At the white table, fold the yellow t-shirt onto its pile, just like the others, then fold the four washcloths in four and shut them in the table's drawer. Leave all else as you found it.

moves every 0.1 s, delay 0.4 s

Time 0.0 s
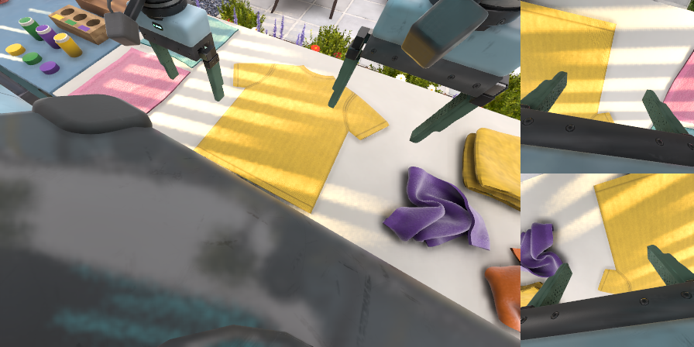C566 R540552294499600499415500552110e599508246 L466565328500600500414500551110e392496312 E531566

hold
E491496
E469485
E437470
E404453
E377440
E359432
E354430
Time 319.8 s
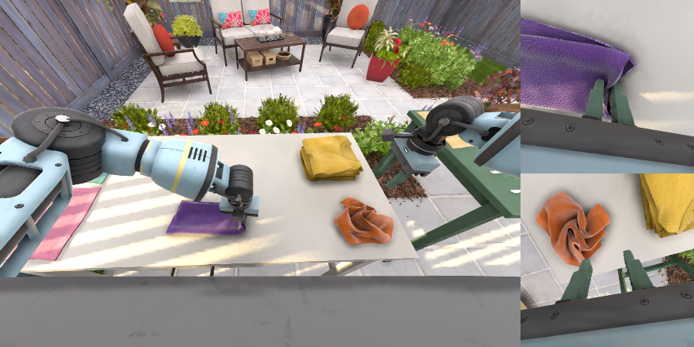C551 R595609330491600500505500600046e635545262 L482644314493600501600507495012e421550303 E500552

L499500499500500501500
L498495499500500501497
L496488500500500502497e499488500
L494482501500500502500e498484500
L494480500
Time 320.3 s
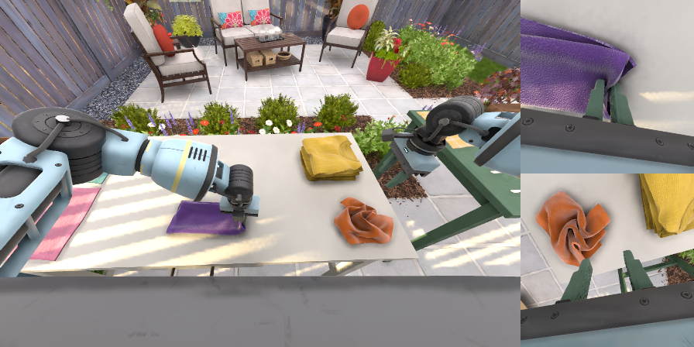C551 R595609330491600500505500600046e635545262 L482643314492600501600508495009e421549303 E500552

L492481500
L490480501500500500497
L489481501500500499500
L490486500500500499504
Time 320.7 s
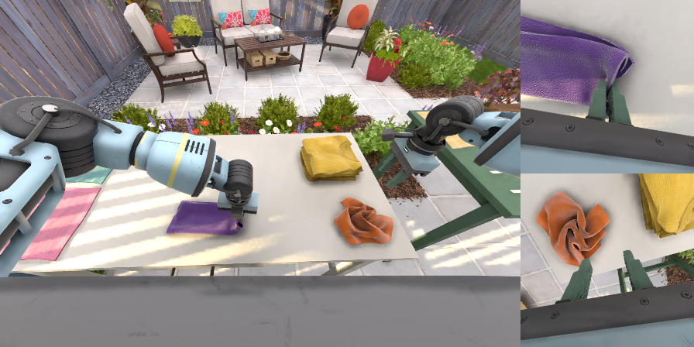C551 R595609330491600500505500600046e635545262 L479637314490600501599510495006e419544303 E500552

L492491501
L496495501
hold
hold
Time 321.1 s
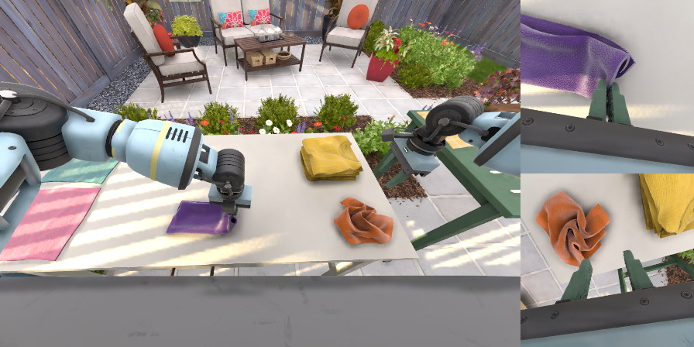C551 R595609330491600500505500600046e635545262 L475629314492600501599509495006e413539301 E500552

hold
hold
hold
L496495500499500499500
L491489500499500498500
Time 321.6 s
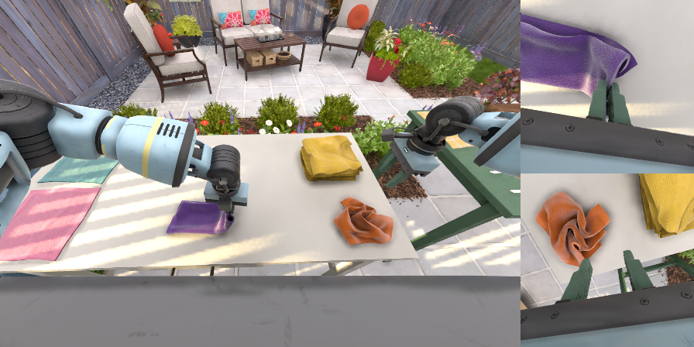C551 R595609330491600500505500600046e635545262 L474628314491600501599509495006e412538301 E500552

L486484500500500497500
L482483500500500497500
L480484500500500496500
L478489500499500496500
L478494501499500494500e471497484
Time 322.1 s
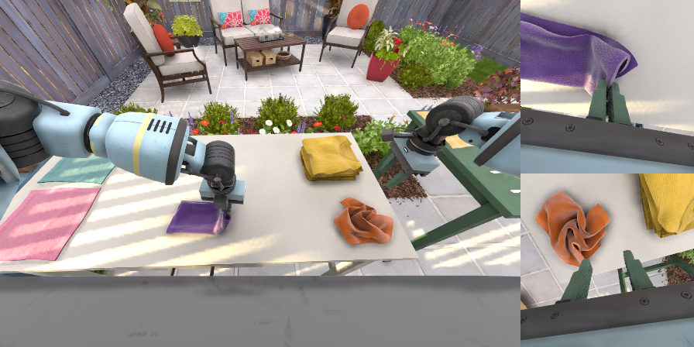C551 R595609330491600500505500600046e635545262 L471624314494600500600506495006e406536299 E500552

L477498501499500492500
L476501501499500491500
L475502501500500491500
L476503502500500491500
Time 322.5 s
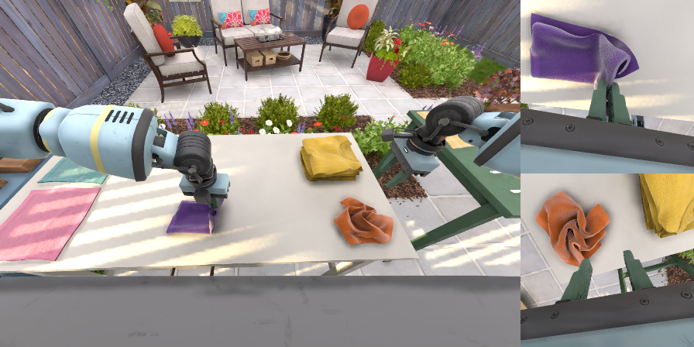C551 R595609330491600500505500600046e635545262 L461618314501600500600499495006e394533292 E500552

L478505502499500491500
L479508502499500492500
L480511501500500492500
L481514501500500492500
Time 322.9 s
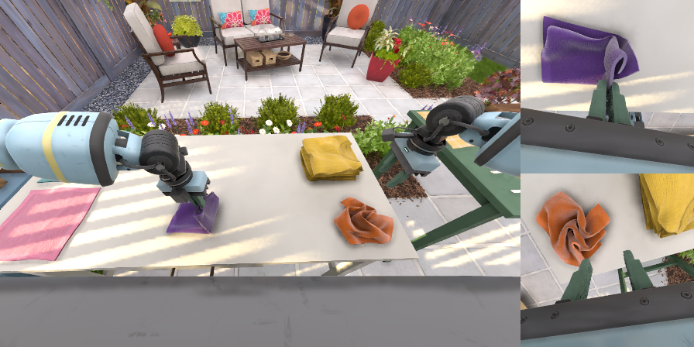C551 R595609330491600500505500600046e635545262 L451619315515599499599485494005e380536282 E500552

L482515501499500493500
L485515501499500494500
L487514501500500494500e493506490
L488514501500500495500
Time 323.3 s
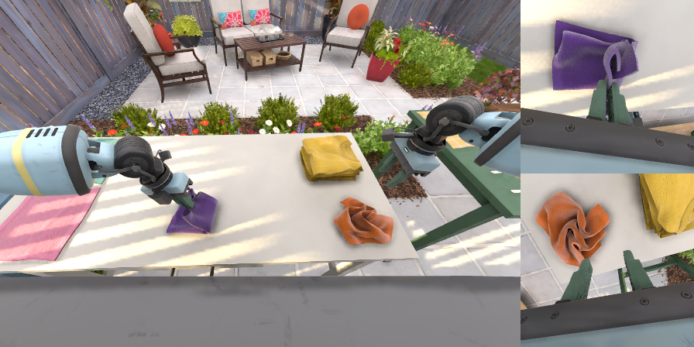C551 R595609330491600500505500600046e635545262 L442623315527596499596473494005e371541273 E500552

L488514500500500496500
L490514500500500496500
L492513501500500496500
L494510501
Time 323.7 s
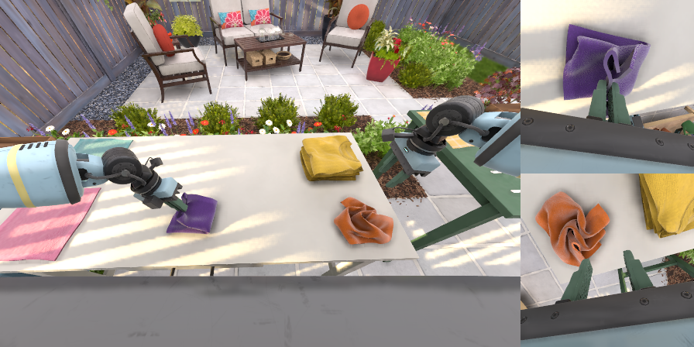C551 R595609330491600500505500600046e635545262 L436630316535594498593465495005e367545268 E500552

L496508500500500498500
L499504500
hold
hold
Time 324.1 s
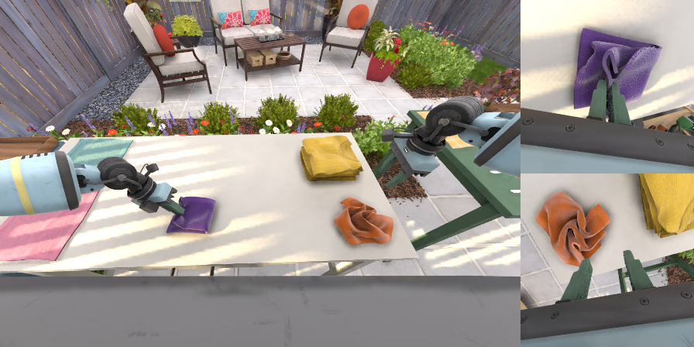C551 R595609330491600500505500600046e635545262 L432636316540592498592460494005e366548266 E500552

hold
hold
L500499500499500500500
hold
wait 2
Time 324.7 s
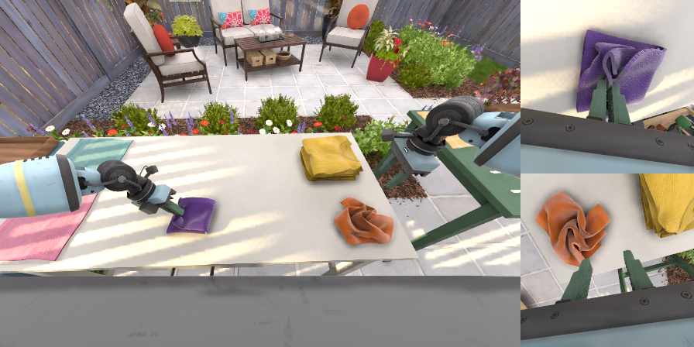C551 R595609330491600500505500600046e635545262 L431637316541591498591459494005e366549266 E500552

L500506500500500499500
L499510500500500498510
L497507500500500499505
L497501500500500499514
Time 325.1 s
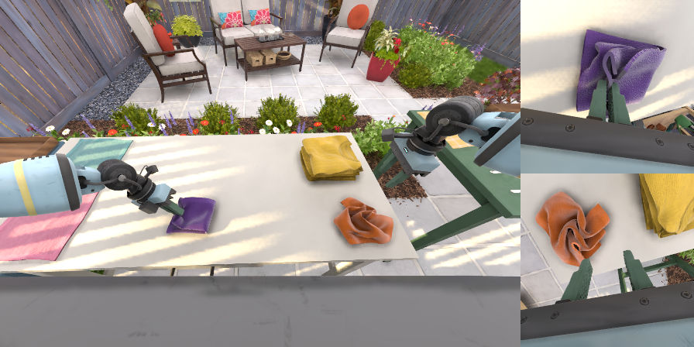C551 R595609330491600500505500600046e635545262 L431636316541591497591459495005e366549266 E500552

L496499500
L495499500500500500514
L495498500
L494497501500500500512
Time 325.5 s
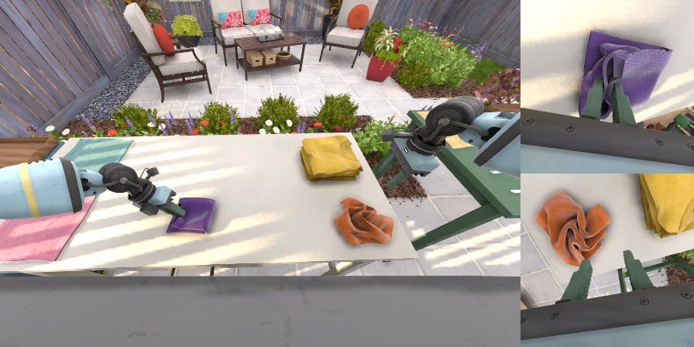C551 R595609330491600500505500600046e635545262 L431639316542591497590458495020e366550266 E500552

L493496501
L493497501
L496498500
hold
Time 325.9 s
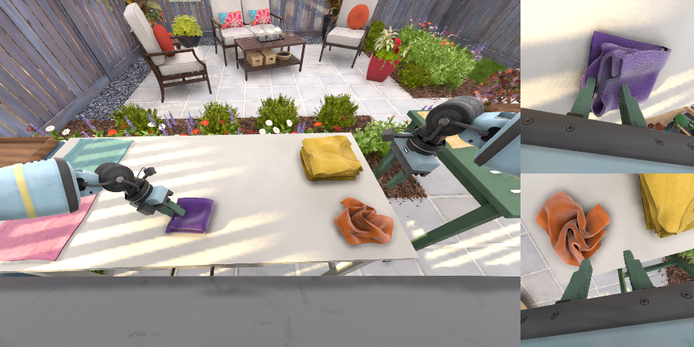C551 R595609330491600500505500600046e635545262 L428638316542591497590457495046e365550264 E500552

hold
hold
L500501499500499503500
L500501498500499507500
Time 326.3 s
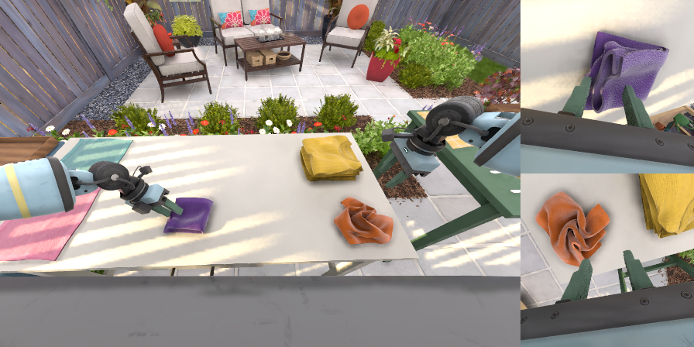C551 R595609330491600500505500600046e635545262 L426637316543590497590457495046e364550263 E500552

L500501498501499511500
L499502498501499514500
L499502498501499514500e509490514
L499503498501499514500
L500505499501499513500
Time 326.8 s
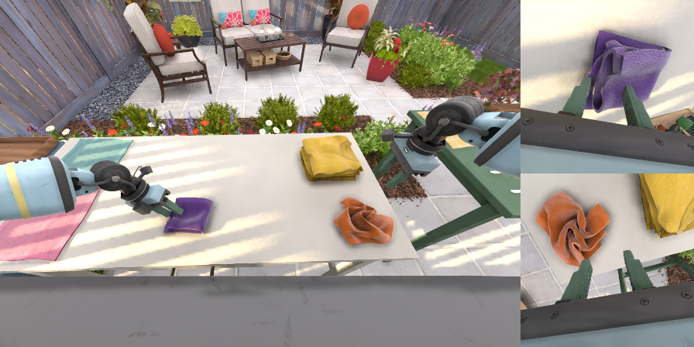C551 R595609330491600500505500600046e635545262 L426637316536593498593464496046e365548265 E500552

L500508498500500511500
R500500500 L500508499500500509500
L500507499501500506500
hold
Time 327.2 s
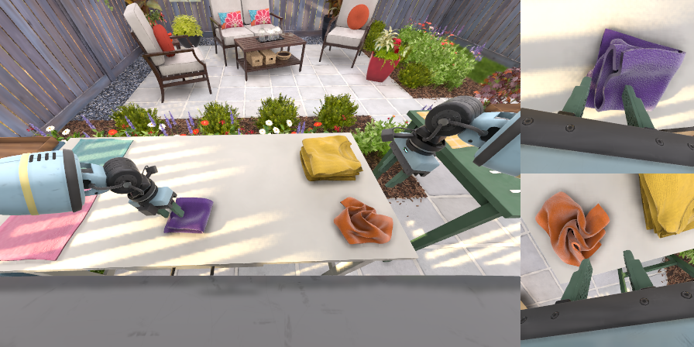C551 R595609330491600500505500600046e635546263 L426639315516599500599484497046e370545271 E500552

L500502500500500501500
L500501500
hold
L500501500500500500494
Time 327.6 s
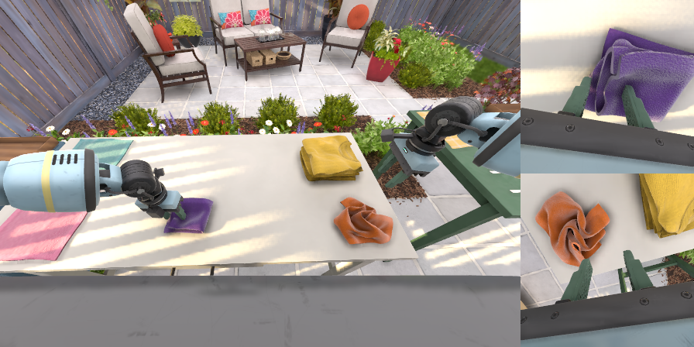C551 R595609330491600500505500600046e635546262 L426642315504600501600496497046e372546275 E500552

L502500500
L504500499500500500494
L505500499500500500494
L505500500
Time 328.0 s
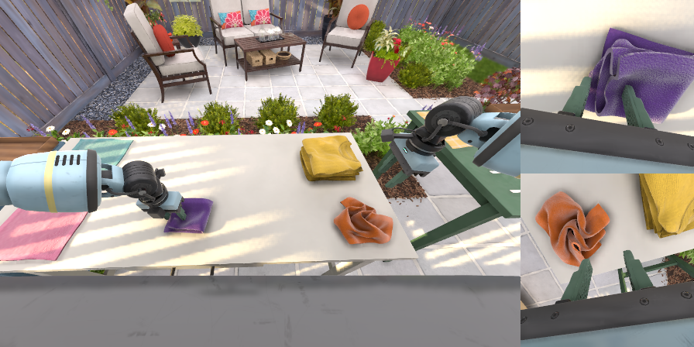C551 R595609330491600500505500600046e635546263 L426642315504600500600496497046e373546275 E500552

L504500500499500500494
L504501500
L504501500500500500494
L504500500
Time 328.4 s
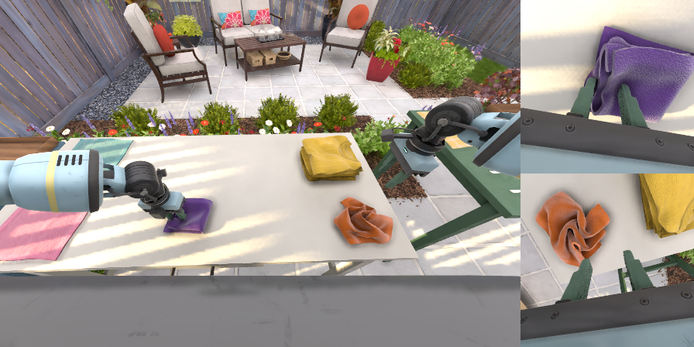C551 R595609330491600500505500600046e635546262 L428642315504600500600496497034e373546276 E500552

L504500500500500500494
L505501500
hold
hold
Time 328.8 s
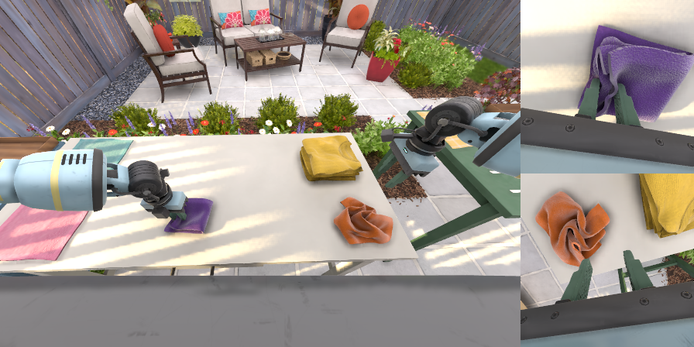C551 R595609330491600500505500600046e635546263 L430642314504600500600496497022e374546277 E500552

L500500500500500500494
hold
L500501500500500500495
hold
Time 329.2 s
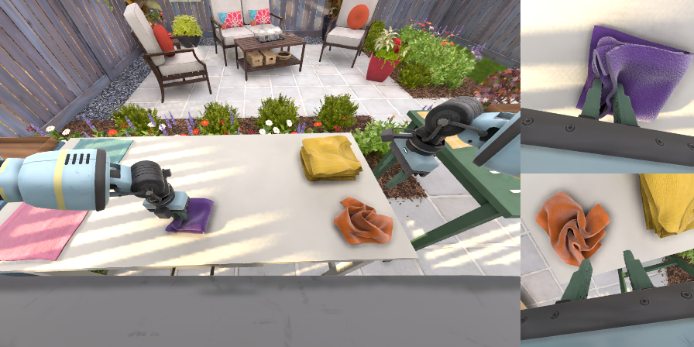C551 R595609330491600500505500600046e635546262 L431642314504600500600496497017e375546278 E500552

L500501500500500500495
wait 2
L501496500500500499500
L502491500500500498500
L503486500500500496500
L505483500500500495504
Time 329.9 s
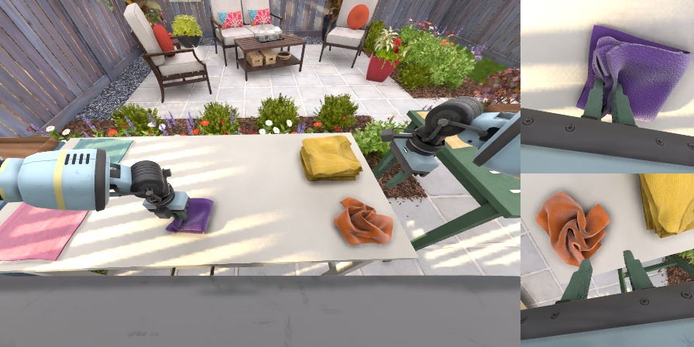C551 R595609330491600500505500600046e635546263 L431642314504600500600496497013e375546278 E500552

L507482500e497491497
L508483500500500499500e500489501
L510484500
L511485500
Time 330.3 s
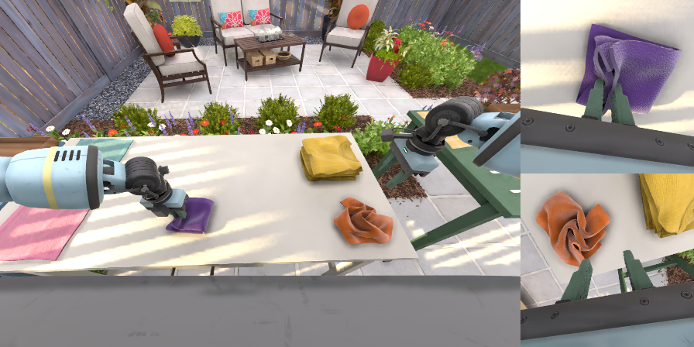C551 R595609330491600500505500600046e635546262 L433636314509600500600491497012e373545275 E500552

L511487500
L509492499
L505496500
L501499500
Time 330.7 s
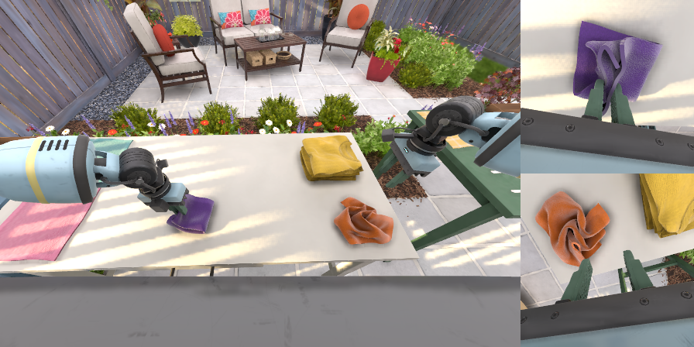C551 R595609330491600500505500600046e635545262 L437628314510599500599490497012e373540276 E500552

hold
hold
hold
L496505500
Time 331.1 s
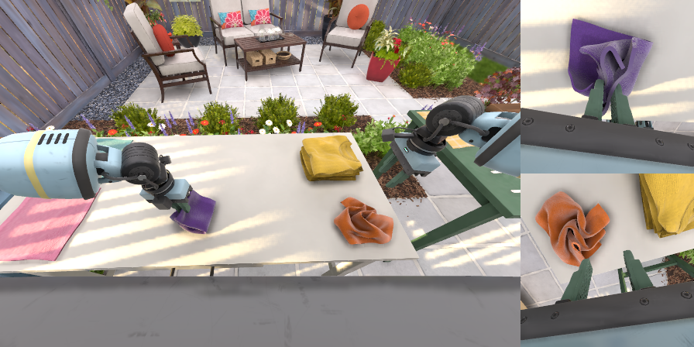C551 R595609330491600500505500600046e635545262 L439626314510599500599490497012e374539277 E500552

L492510500500500501500
L489515501
L488518501500501502500
L490519500500500503500
L493517500500500504510
L495515500500500505500
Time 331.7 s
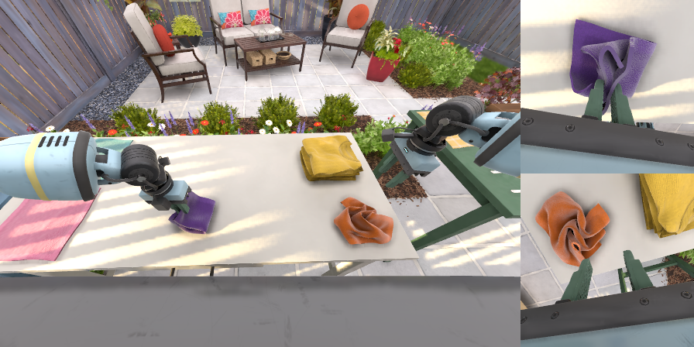C551 R595609330491600500505500600046e635545262 L437629314510600500600490497012e374541276 E500552

L496513500501500506511
L495508500501500505500
L495502500500500503513e502497502
L493500501500500502500e500496500
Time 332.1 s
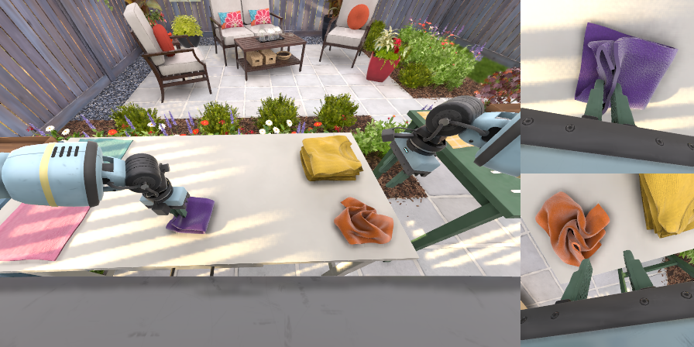C551 R595609330491600500505500600046e635545262 L433637314505600500600495497021e375544278 E500552

L493500501500500502506e499497499
L493501500
L495499500
L497500500
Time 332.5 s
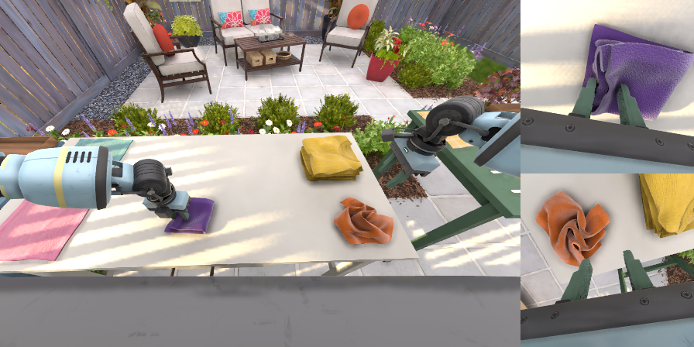C551 R595609330491600500505500600046e635545262 L431640314498600500600502497038e376544279 E500552

hold
hold
hold
L502499500500500502494
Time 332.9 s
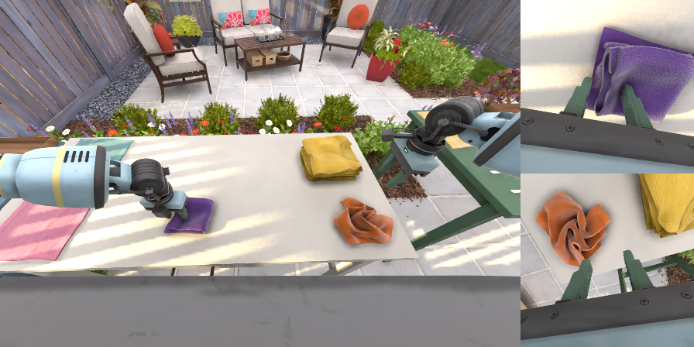C551 R595609330491600500505500600046e635546262 L428640314497600500600503497044e376544278 E500552

L504498499
L505498499500500501495
L505498500
L504498500500500500494
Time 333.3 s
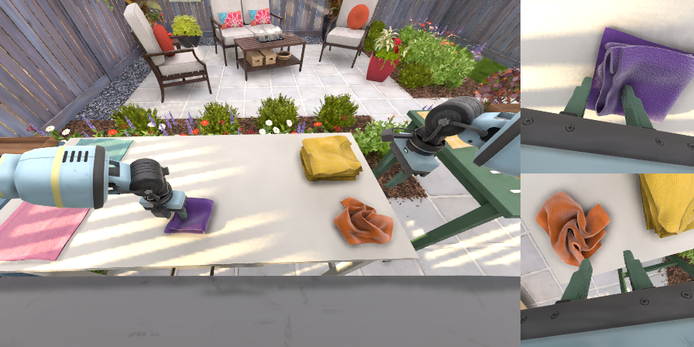C551 R595609330491600500505500600046e635546262 L428640315496600500600504497038e376544279 E500552

L504499500
L503499500500500500495
L503499500
L504499500500500500494
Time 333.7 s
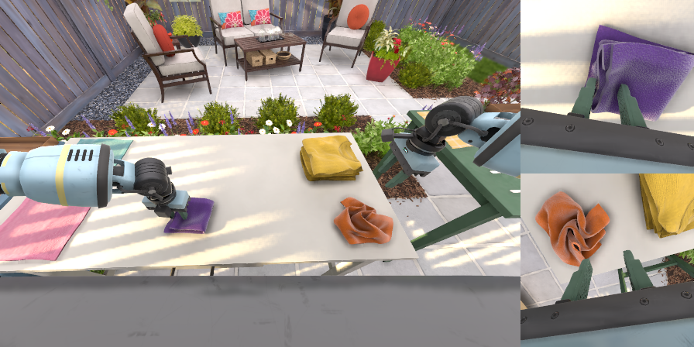C551 R595609330491600500505500600046e635545262 L430639314495600500600505497027e377544280 E500552

L505500500
hold
L501500500
L500500500500500500494
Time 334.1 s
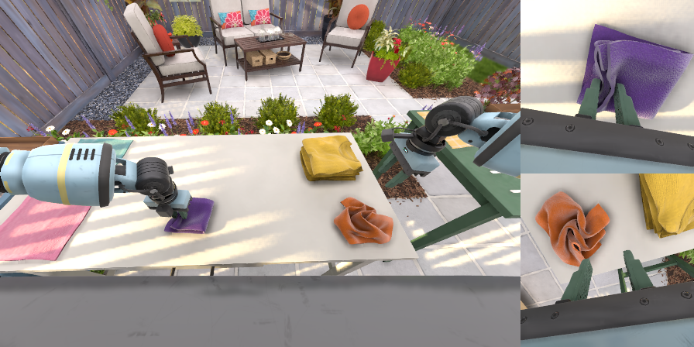C551 R595609330491600500505500600046e635545262 L432638314495600500600505497016e378544281 E500552

hold
L500500500500500500497
hold
L500500500500500500497
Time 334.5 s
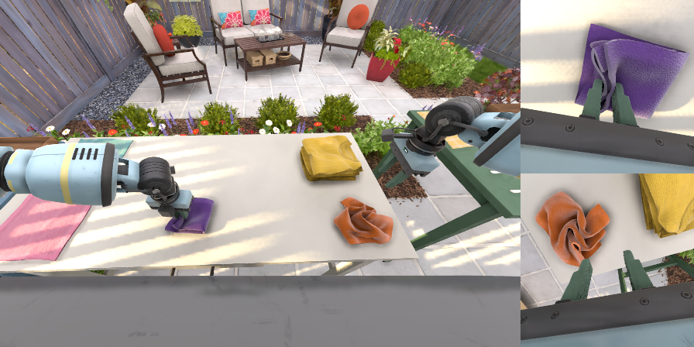C551 R595609330491600500505500600046e635545262 L433639314495600500600505497011e379544281 E500552

hold
hold
hold
hold
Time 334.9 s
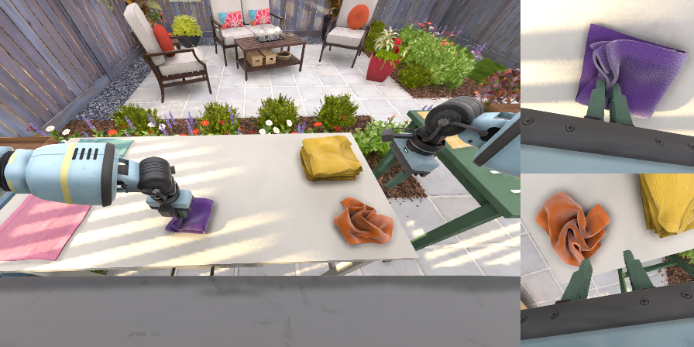C551 R595609330491600500505500600046e635546262 L433638314495600500600505497007e379544281 E500552

hold
L501496500500500497500
L503491500500500495500
L505485500500500493500
L507482500500500492500
L510481499500500494500
L512482499500500496500
L512485500e503491503
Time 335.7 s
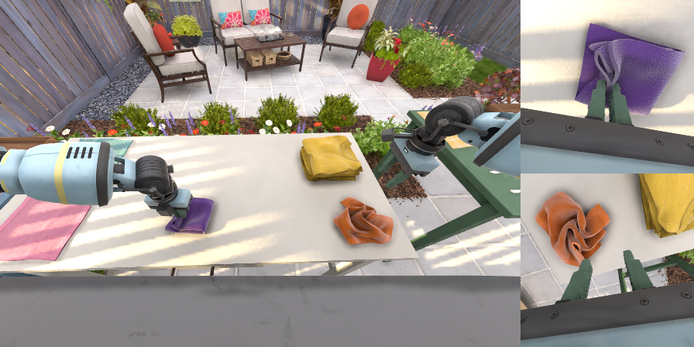C551 R595609330491600500505500600046e635546262 L433636314500600500600500497007e376543279 E500552

L510489500499500499500
L506495499
L502499500500500499500
L500500500
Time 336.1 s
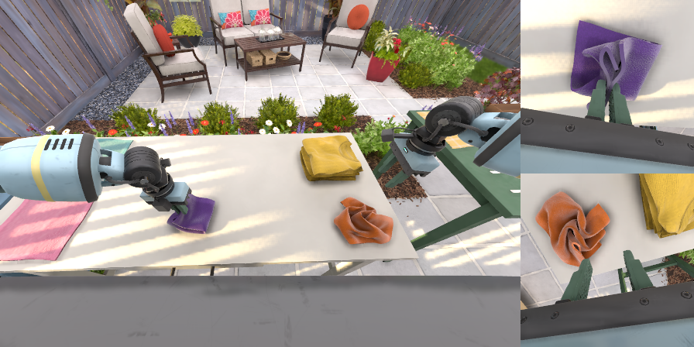C551 R595609330491600500505500600046e635546262 L438628314508600500600492497007e375540278 E500552

hold
hold
hold
hold
